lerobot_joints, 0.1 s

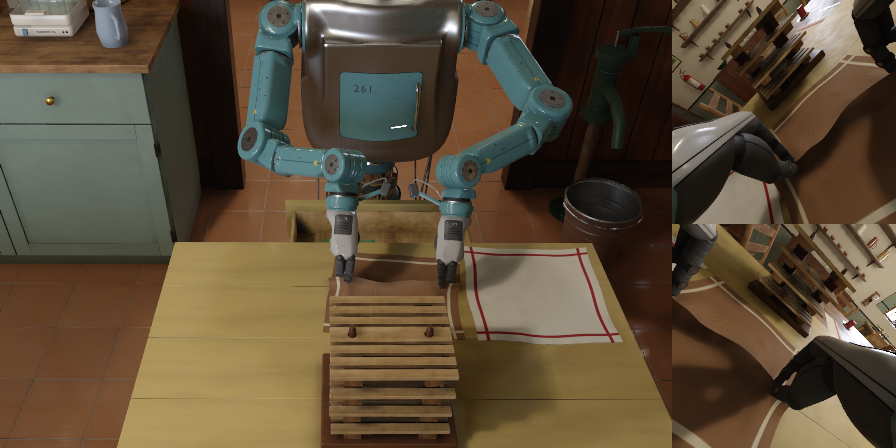R joints 61 10 -45 82 13 -86 47, 637 -88 829, 0 0 -100, 100 -10 0, 0, tips 16 40 123, 18 54 124, 6 45 63. L joints 85 24 -83 78 45 -64 57, 655 104 831, 0 0 -100, -100 9 0, 0, tips 15 -38 125, 16 -52 126, 6 -45 63. Torso joints 229. Base. Camera 1661 -116 1779, -78 0 -62, 0 100 0
{"right_j1.pos": 60.6, "right_j2.pos": 9.8, "right_j3.pos": -45.3, "right_j4.pos": 81.7, "right_j5.pos": 13.5, "right_j6.pos": -86.3, "right_j7.pos": 46.9, "right_grip.pos": 0, "right_thumb_x.pos": 16.2, "right_thumb_y.pos": 40.4, "right_thumb_z.pos": 123.3, "right_index_x.pos": 18.1, "right_index_y.pos": 54.1, "right_index_z.pos": 124.2, "right_middle_x.pos": 6.3, "right_middle_y.pos": 45.3, "right_middle_z.pos": 62.6, "left_j1.pos": 84.7, "left_j2.pos": 23.9, "left_j3.pos": -83.1, "left_j4.pos": 78.4, "left_j5.pos": 44.7, "left_j6.pos": -64.0, "left_j7.pos": 56.8, "left_grip.pos": 0, "left_thumb_x.pos": 14.6, "left_thumb_y.pos": -38.1, "left_thumb_z.pos": 125.2, "left_index_x.pos": 16.5, "left_index_y.pos": -51.8, "left_index_z.pos": 125.7, "left_middle_x.pos": 6.4, "left_middle_y.pos": -44.8, "left_middle_z.pos": 62.8, "t1.pos": 228.6, "forward.pos": 0.0, "left.pos": 0.0, "turn_left.pos": 0.0}

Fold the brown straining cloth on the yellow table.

{"right_j1.pos": 61.4, "right_j2.pos": 9.7, "right_j3.pos": -44.9, "right_j4.pos": 82.4, "right_j5.pos": 13.9, "right_j6.pos": -87.7, "right_j7.pos": 46.6, "right_grip.pos": 0, "right_thumb_x.pos": 17.3, "right_thumb_y.pos": 55.4, "right_thumb_z.pos": 117.2, "right_index_x.pos": 19.0, "right_index_y.pos": 40.7, "right_index_z.pos": 118.5, "right_middle_x.pos": 6.3, "right_middle_y.pos": 44.6, "right_middle_z.pos": 62.7, "left_j1.pos": 85.5, "left_j2.pos": 24.0, "left_j3.pos": -82.5, "left_j4.pos": 78.7, "left_j5.pos": 45.6, "left_j6.pos": -65.0, "left_j7.pos": 56.2, "left_grip.pos": 0, "left_thumb_x.pos": 17.1, "left_thumb_y.pos": -59.1, "left_thumb_z.pos": 116.9, "left_index_x.pos": 20.1, "left_index_y.pos": -31.3, "left_index_z.pos": 116.6, "left_middle_x.pos": 6.4, "left_middle_y.pos": -44.8, "left_middle_z.pos": 62.7, "t1.pos": 228.7, "forward.pos": 0.0, "left.pos": 0.0, "turn_left.pos": 0.0}
